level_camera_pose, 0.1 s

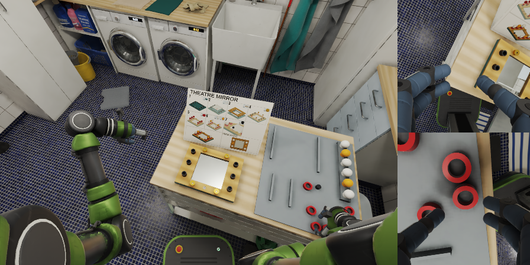R 514 903 120, -2 100 -1, -40 -2 -92, 47, tips 0 -33 145, 12 32 146, -12 32 147. L -249 680 408, 19 94 28, 98 -21 5, 32, tips 0 25 146, 12 -24 147, -12 -24 146. Base. Head 0 57. Camera 967, 0 84 54, 100 0 0
R628726280498600499460498408047t500500500i500500500m500500500 L438670352519594528598479505032t500500500i500500500m500500500 B500500500 E500500

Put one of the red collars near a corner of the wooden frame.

R630727280499600498458498409048t500499500m500501500
